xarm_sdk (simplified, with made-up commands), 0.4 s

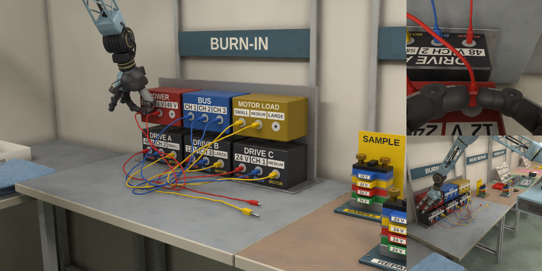R 867 310 1042, 35 13 -93, -19 98 7, 5, tips 0 -17 157, 30 125 156, 0 12 159, -30 126 156. Camera -127 -1266 1330, 62 76 -20, 77 -63 -3
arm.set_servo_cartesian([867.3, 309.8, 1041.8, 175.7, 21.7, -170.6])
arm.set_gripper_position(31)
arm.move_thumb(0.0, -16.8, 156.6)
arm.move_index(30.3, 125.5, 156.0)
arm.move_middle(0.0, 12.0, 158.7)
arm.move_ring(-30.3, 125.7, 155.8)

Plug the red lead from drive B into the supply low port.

arm.set_servo_cartesian([884.0, 313.6, 1041.8, 175.7, 21.8, -170.7])
arm.set_gripper_position(0)
arm.move_thumb(0.0, -6.0, 149.9)
arm.move_index(30.3, 126.0, 155.5)
arm.move_middle(0.0, -6.0, 147.8)
arm.move_ring(-30.3, 125.8, 155.6)
